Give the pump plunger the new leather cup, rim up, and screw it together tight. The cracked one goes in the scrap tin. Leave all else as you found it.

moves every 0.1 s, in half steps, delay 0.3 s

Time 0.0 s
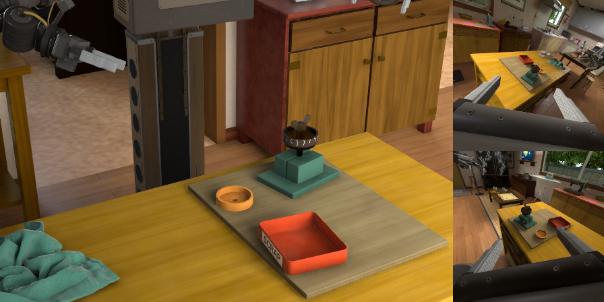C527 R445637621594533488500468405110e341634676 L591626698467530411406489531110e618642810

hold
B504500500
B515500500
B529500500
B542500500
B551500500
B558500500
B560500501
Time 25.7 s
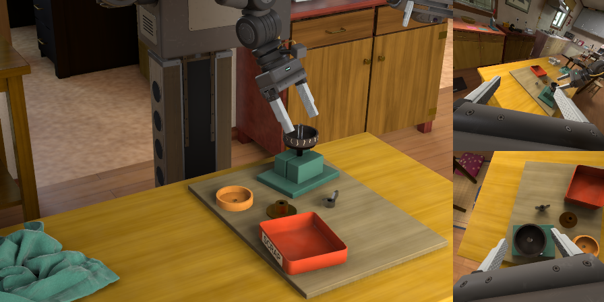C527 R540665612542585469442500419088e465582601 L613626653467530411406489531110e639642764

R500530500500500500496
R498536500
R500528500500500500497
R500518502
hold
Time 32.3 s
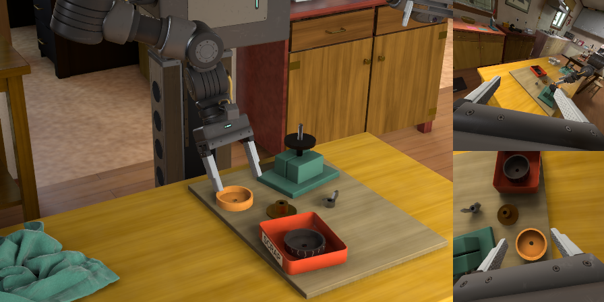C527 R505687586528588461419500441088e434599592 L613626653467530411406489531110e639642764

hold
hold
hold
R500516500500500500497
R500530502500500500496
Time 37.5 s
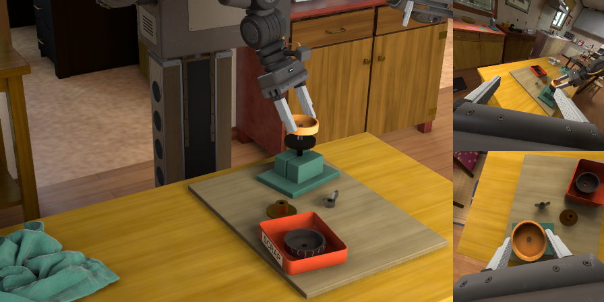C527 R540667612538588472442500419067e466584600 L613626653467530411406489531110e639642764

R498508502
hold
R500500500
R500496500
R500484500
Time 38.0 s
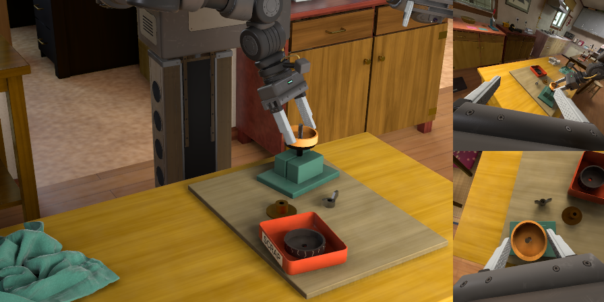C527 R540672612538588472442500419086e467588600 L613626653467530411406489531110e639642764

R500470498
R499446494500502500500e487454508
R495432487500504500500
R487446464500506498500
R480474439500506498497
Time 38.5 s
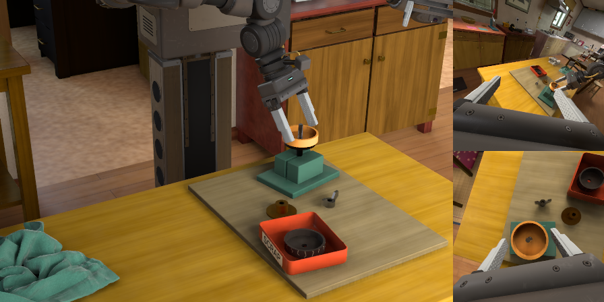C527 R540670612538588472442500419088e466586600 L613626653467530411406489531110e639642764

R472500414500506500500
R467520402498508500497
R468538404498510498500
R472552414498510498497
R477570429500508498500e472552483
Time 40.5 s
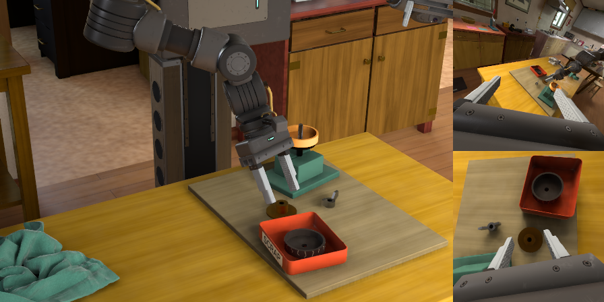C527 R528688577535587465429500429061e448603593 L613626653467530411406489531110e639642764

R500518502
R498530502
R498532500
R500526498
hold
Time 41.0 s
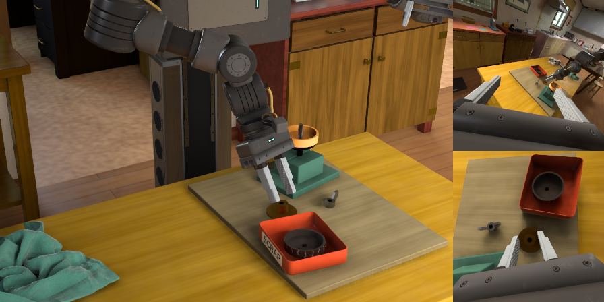C527 R528690577535587465430500429036e448604593 L613626653467530411406489531110e639642764

R500504502
hold
R500500502500500500483
hold
hold
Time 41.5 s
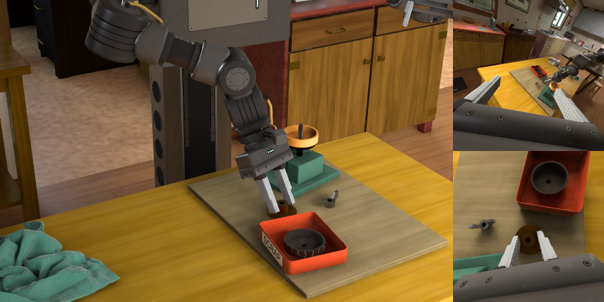C527 R528695577535587465429500429036e448608593 L613626653467530411406489531110e639642764

hold
R500496500
R500484500500500498492
R500464500
R501436504500498500500e496450503
R502416512500494502500
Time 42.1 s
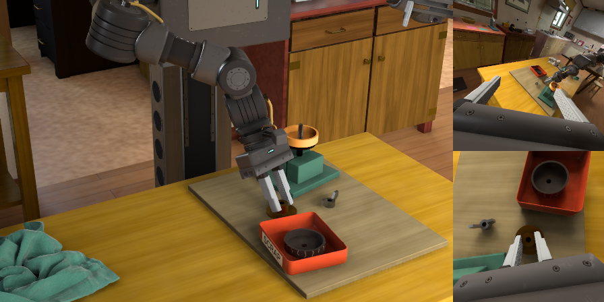C527 R528695577535587465430500429025e449608593 L613626653467530411406489531110e639642764

R509406525500492500500
R514410540500492500500
R518418554500492500500
R523428567500492500500
R525440581500490500500
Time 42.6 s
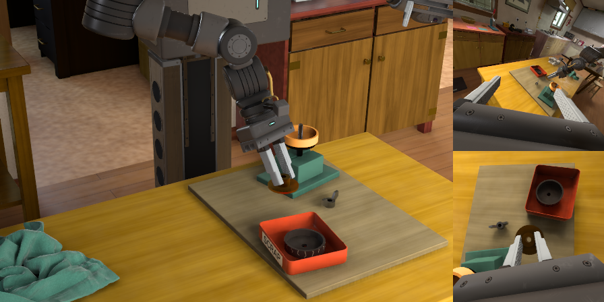C527 R529676581537587467432500426025e447592594 L613626653467530411406489531110e639642764

R526452587500492500500e545452522
R528464586500492500500e551454525
R525474579500494500500
R520488563500494500500
R514502544
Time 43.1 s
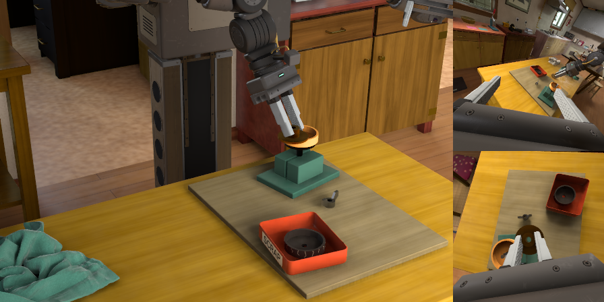C527 R535660600539587469438500421025e457579599 L613626653467530411406489531110e639642764

R506514521502496500500
R501518508
R500512500
hold
hold
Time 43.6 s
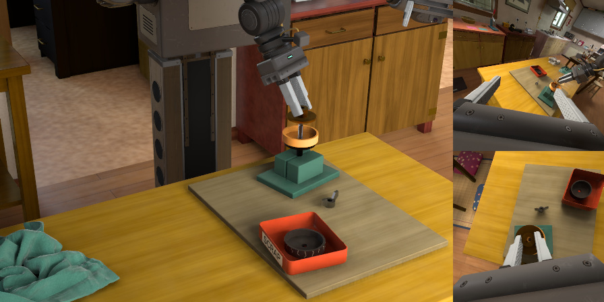C527 R540660612540587471442500419025e464578601 L613626653467530411406489531110e639642764

R498504500
R498510500
R498512500
R500510500
hold
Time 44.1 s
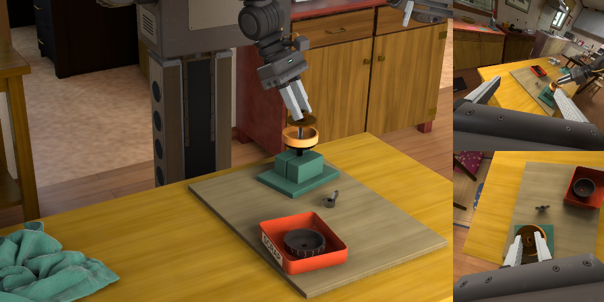C527 R540661612540587471442500419025e464580601 L613626653467530411406489531110e639642764

hold
hold
R500508500
R500518500
R500528500
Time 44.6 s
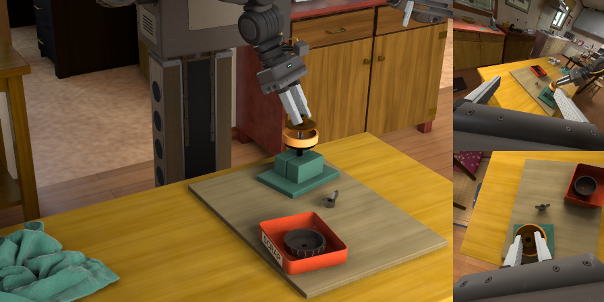C527 R540663612540587471442500419025e464581601 L613626653467530411406489531110e639642764

R500528500
R500522500
R500516500500500500511
hold
hold
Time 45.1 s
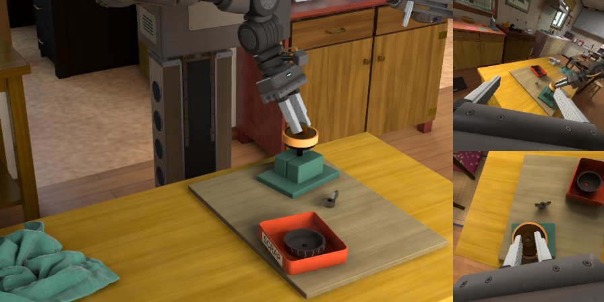C527 R540669612540587471442500419025e465586600 L613626653467530411406489531110e639642764

hold
R498498502
R498488500
R500474500
R500456498500500502500
R501450496503502506532
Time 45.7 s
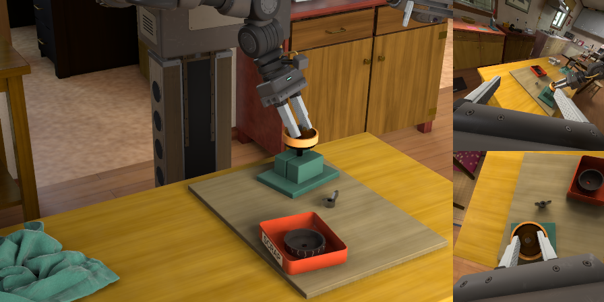C527 R540670612540587471442500419036e466586600 L613626653467530411406489531110e639642764

R510468480508502509500
R519494462511502514500e509494506
R529516438514504518500e526508507
R537528424514506520500
R540540419516506521500
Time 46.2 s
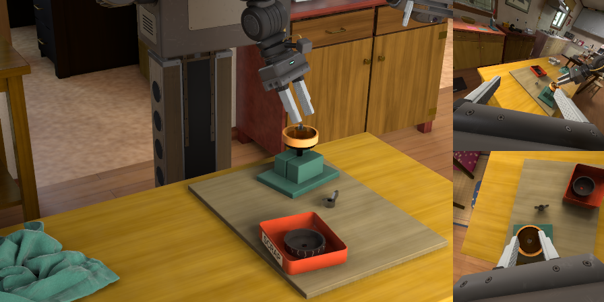C527 R541661609536590474441501419055e465580601 L613626653467530411406489531110e639642764

R537550426519506523500
R529566436519506525500
R521580449519506525500e605556551
R512582467516506521500
R507572482512504518500
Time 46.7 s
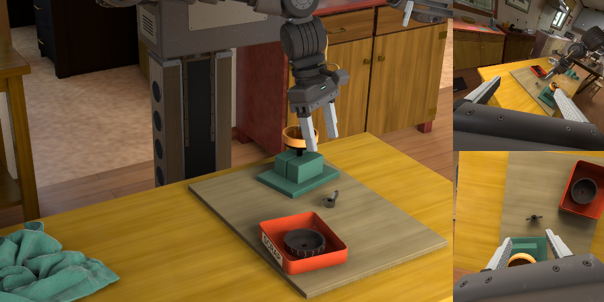C527 R550671591517598488437501422068e482589607 L613626653467530411406489531110e639642764

R501554494507502513500
R500534500503502506500
R498516500500502502500
hold
hold
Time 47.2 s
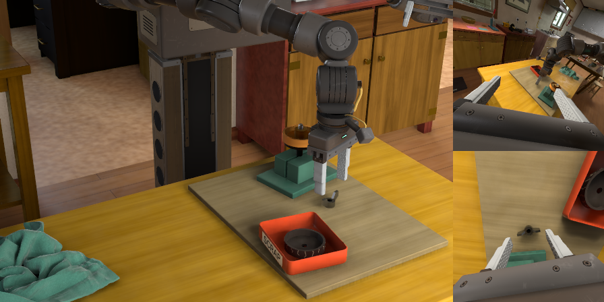C527 R553688584500600500434500425068e501603618 L613626653467530411406489531110e639642764

hold
R500514500
R500528500
R500534500
R500530500
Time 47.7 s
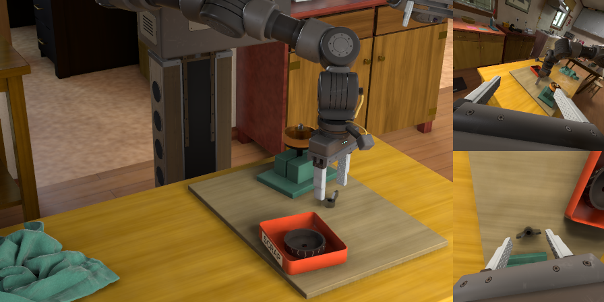C527 R552690585500600500434500425068e502604619 L613626653467530411406489531110e639642764

R498518500
hold
hold
R500498500500500500460
R500500500500500500460
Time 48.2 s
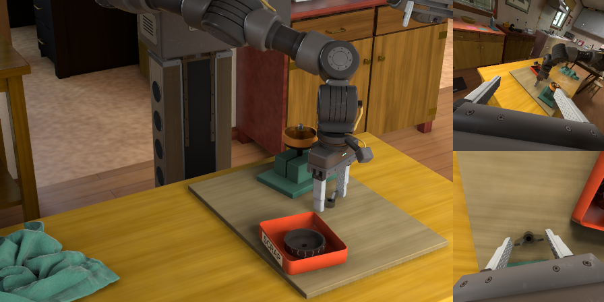C527 R552696585500600500434500425068e502609619 L613626653467530411406489531110e639642764

R500500500500500500460
R500500500500500500460
R500500500500500500490
R500500500500500500490
R500496500500500500490
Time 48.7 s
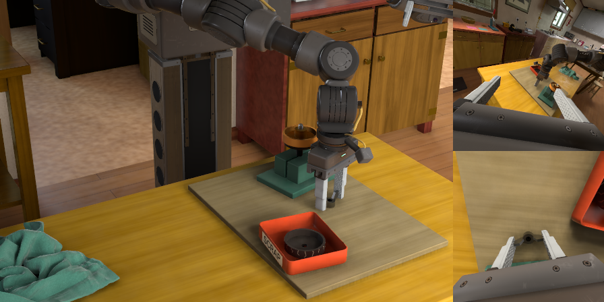C527 R552696585500600500434500425053e502609619 L613626653467530411406489531110e639642764

R500482500
R498464500
R497434505
R494410511
R488396523
R482398536
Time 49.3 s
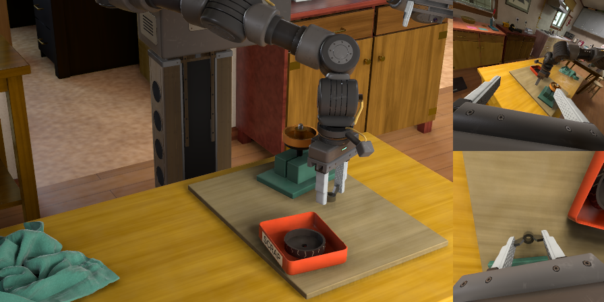C527 R552689585500600500434500425053e501603618 L613626653467530411406489531110e639642764

R473406552e446406482
R466418567e441404487
R458436581e439420487
R457456585e446450486
R461478576e457464490
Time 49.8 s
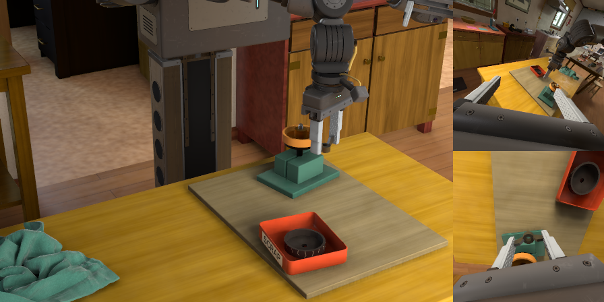C527 R547664596500600499434499425053e489580614 L613626653467530411406489531110e639642764

R470498558e473472497
R482514536e489490498
R493524516e497508494
R499518504
hold
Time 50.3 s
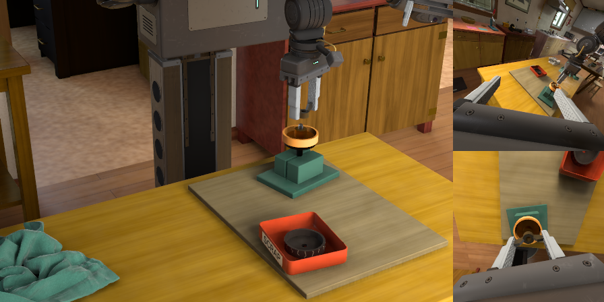C527 R539659612500600499434499425053e480571612 L613626653467530411406489531110e639642764

R500500500
hold
hold
R500508500
R500514498
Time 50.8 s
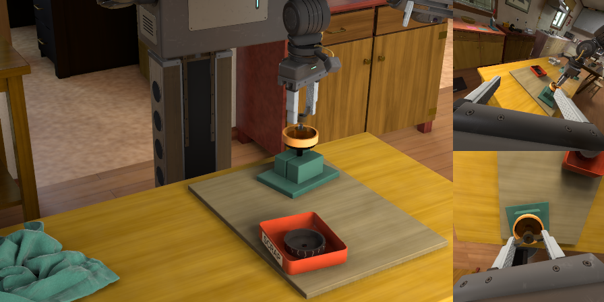C527 R539662613500600500434499425053e480572612 L613626653467530411406489531110e639642764

R500514498
R500512500500508500500
R498508500500546500500
R500504500500586500500
R500500498502608500500e497508494
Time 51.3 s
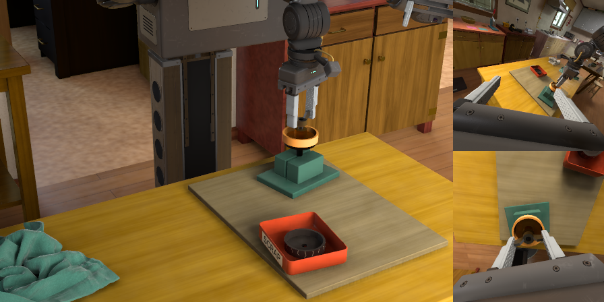C527 R539664613499600500432499427053e480574611 L613626653467530411406489531110e639642764

R500500500500614500500e498502498
R500500500500614500500e498496500
R500500500502612500500
R498500500500614500500e498502498
R498500500500608500500e498498500
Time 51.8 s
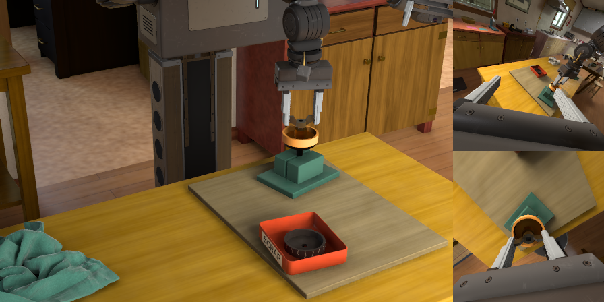C527 R539665613499600500400499508053e480576610 L613626653467530411406489531110e639642764

R498496500500580500500
R498494500500546500500
R498492500500520500500
hold
hold
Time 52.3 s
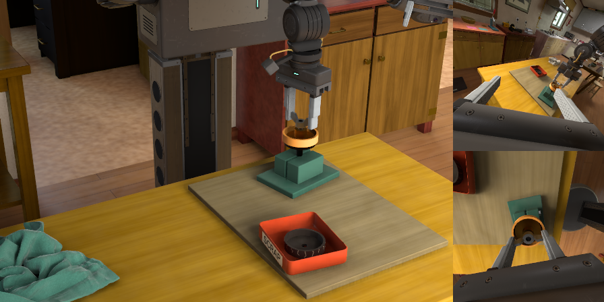C527 R539665613500600500436500576053e480577609 L613626653467530411406489531110e639642764

R498496500500500500515
R500498500
hold
R496498499
R485502486
R479502473
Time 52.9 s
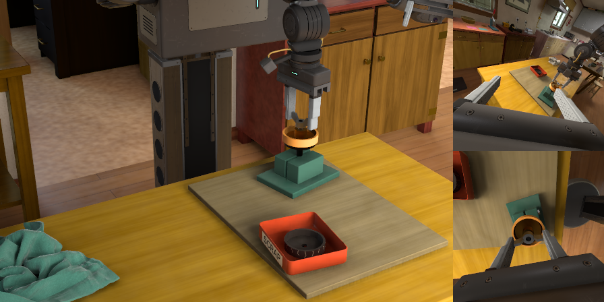C527 R539665613500600500438500578064e480577609 L613626653467530411406489531110e639642764

R493500465
R516500464
R529500494500490500500
R536500530500478500500
R550500539500468498500e545492532
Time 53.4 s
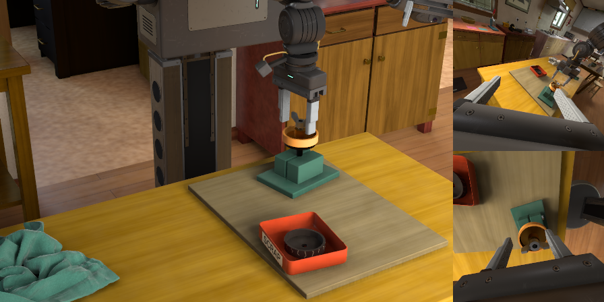C527 R537665607500600500438500578068e477577608 L613626653467530411406489531110e639642764

R563500531500462498500
R557500501500460500500
R545500471500460498500
R510502455500460498500
R477500453500460498500
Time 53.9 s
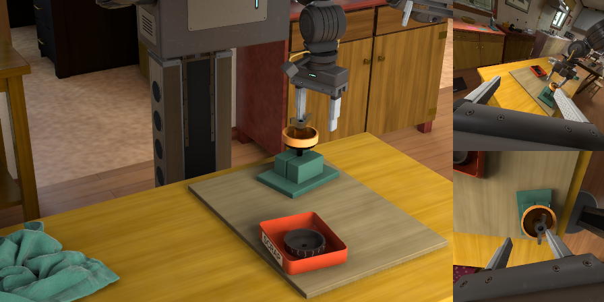C527 R550665611500600500418499558068e491577617 L613626653467530411406489531110e639642764

R455500478500462498500
R449500512500462500500
R465500549498460500500
R485500572498460500500
R514500573500460500500
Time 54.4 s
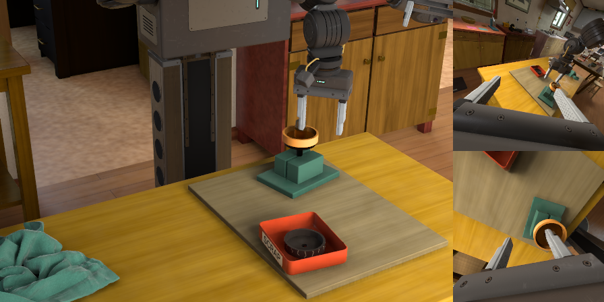C527 R546665605500600501403500526067e486575614 L613626653467530411406489531110e639642764

R535500558502460502500
R549500523502460502500e548496540
R551500488500462500500
R525500461500462498500
R496500448500460498500
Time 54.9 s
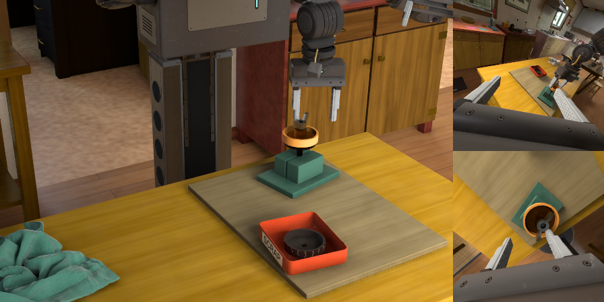C527 R549665619499600500401499489068e491572620 L613626653467530411406489531110e639642764

R463500464500460498500
R444500492500460500500
R440500530500460500500
R450500560500460502500
R479498571500460500500
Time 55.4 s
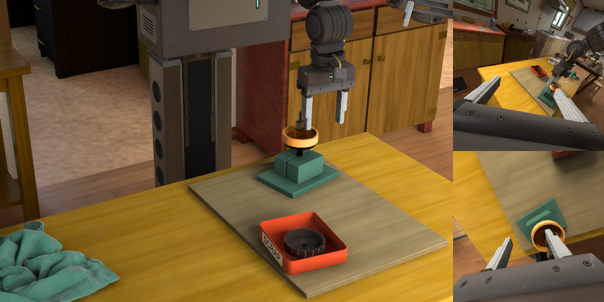C527 R547665612500600500411500455067e489569619 L613626653467530411406489531110e639642764

R508500564500462500500
R537500536500462500500
R549500501500462502500
R539500470500460500500
R516500454502460500500e504510497
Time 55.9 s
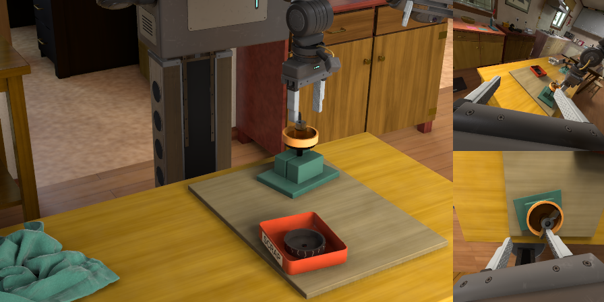C527 R544666625500600500433500426068e488565621 L613626653467530411406489531110e639642764

R475502456500460498500e476500478
R444502472500460498500
R428500497500460498500
R424500529500462502500
R452498548500462502500
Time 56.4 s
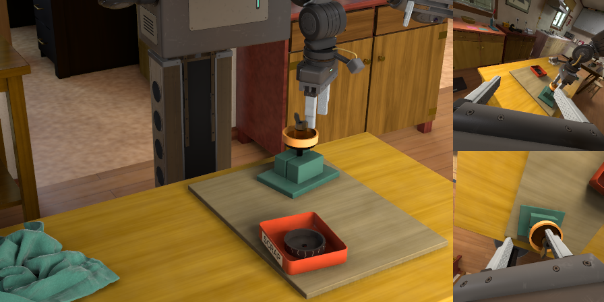C527 R545666617501600500464500407067e487565620 L613626653467530411406489531110e639642764

R488500555500462502500
R524500542500462502500
R545500522500460500500
R544500488500460500500
R529500462500462500500e514516499
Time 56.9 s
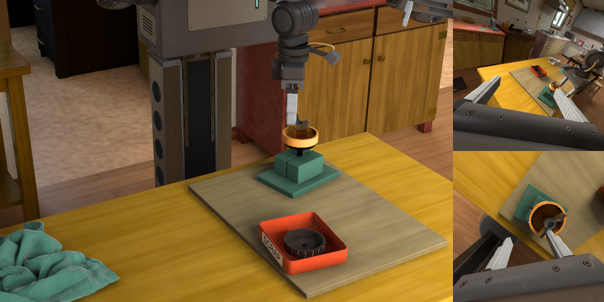C527 R536666626500600500498500400068e484561621 L613626653467530411406489531110e639642764

R504500455500468500500e493514485
R484500458500476500500e481504483
R483502473500486500500e484498491
R492500489500494500500
hold
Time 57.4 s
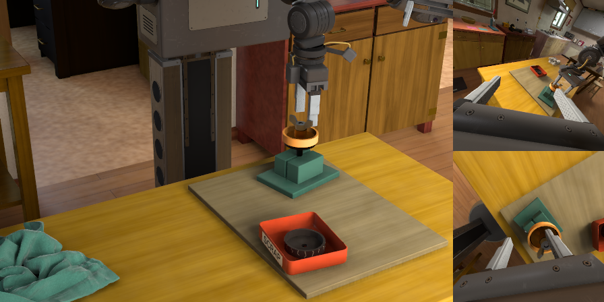C527 R541666620499600500529500404067e486563621 L613626653467530411406489531110e639642764

hold
hold
R507500484
R513500471e504516491
R498500470e490518479
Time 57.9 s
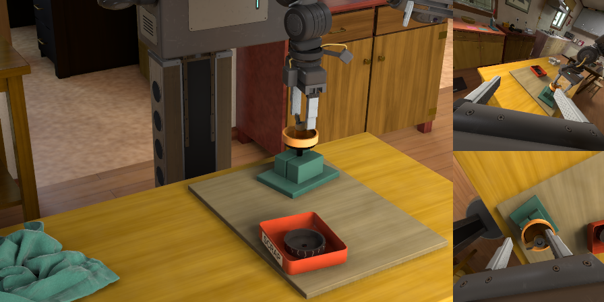C527 R540666618499600500532500405068e485563621 L613626653467530411406489531110e639642764

R480500479
R480500490
hold
hold
R502500500500502500460
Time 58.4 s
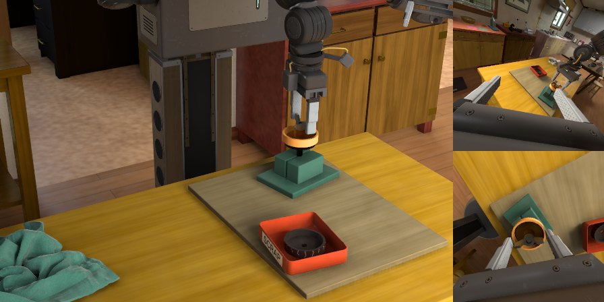C527 R539666613499600500532500405068e484565618 L613626653467530411406489531110e639642764

R500500500500502500460
R498500500500500500460
R498500500500500500460
R500500500500500500490
R500500500500500500490
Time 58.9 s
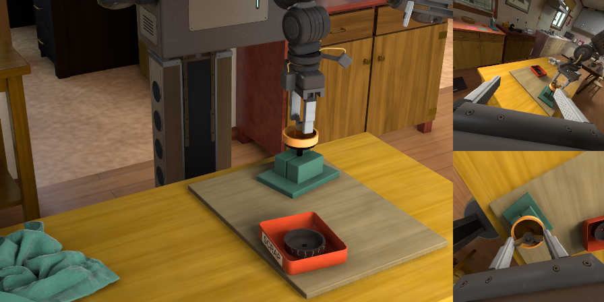C527 R539666613500600500531500405053e483565617 L613626653467530411406489531110e639642764

R500500500500506500490
R500500500500544500500
R500500500500584500500
R500500500500604500500
R500500500500608500500
R500500500500610500500
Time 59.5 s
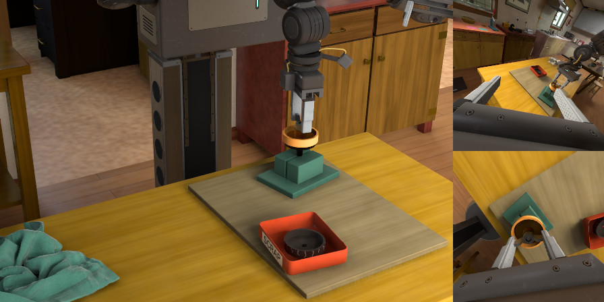C527 R539666613500600500519500402053e483566617 L613626653467530411406489531110e639642764

R500500500500608500500
R500500500500602500500e496518489
R500500500500594500500
R500500500500574500500
R498500500500552500500
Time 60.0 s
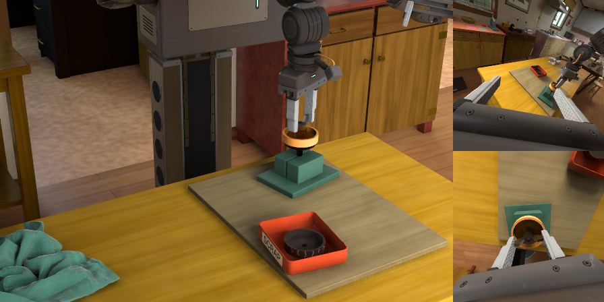C527 R539666613500600500424500435053e481574611 L613626653467530411406489531110e639642764

R500500500500538500500
R500500500500528500500
R500500500500518500500
hold
hold
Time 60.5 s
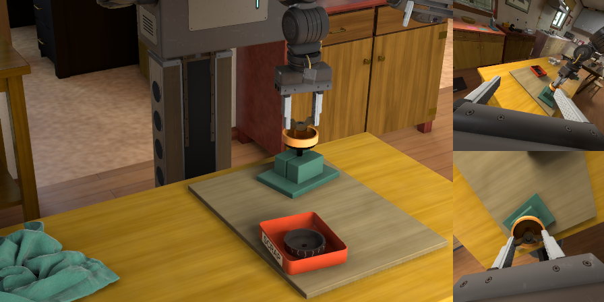C527 R539666613500600500403500477053e480576610 L613626653467530411406489531110e639642764

R500500500502510500500
R498500500502514500500
R498500500500514500500
R500500500500514500500
hold
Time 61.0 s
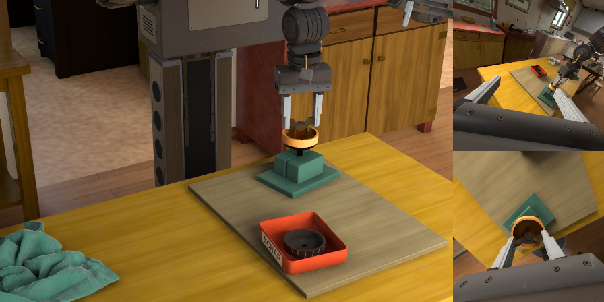C527 R539666613500600500402500482053e480576610 L613626653467530411406489531110e639642764

hold
hold
R500500500500504500515
hold
hold
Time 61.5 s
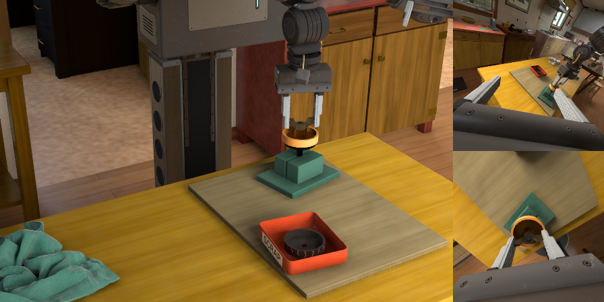C527 R539666613500600500401500489053e480577609 L613626653467530411406489531110e639642764

hold
R498492500
R498476500
R500466500498496498540
R500462500495492497540
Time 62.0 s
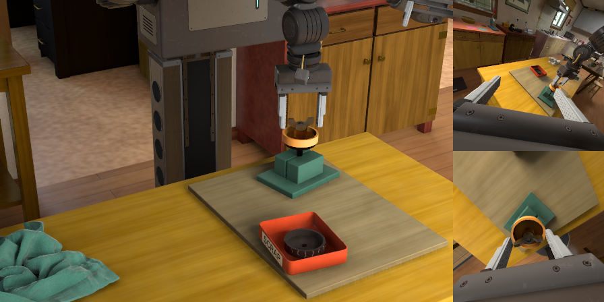C527 R539666613500600500400500491068e480577609 L613626653467530411406489531110e639642764

R498460500493486495540
R496454501488480492500
R491450504483474487500e465452507
R483452509483470485500
R477458517483468487500
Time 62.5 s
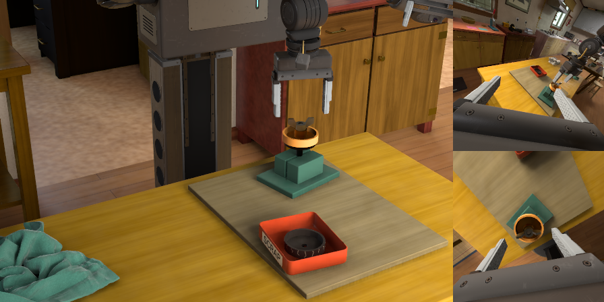C527 R538657613503600496401502483106e476569611 L613626653467530411406489531110e639642764

R472466522483470487500
R466470525481470487500
R458474528481468485500
R457478530483470487500
R460482528486474488500
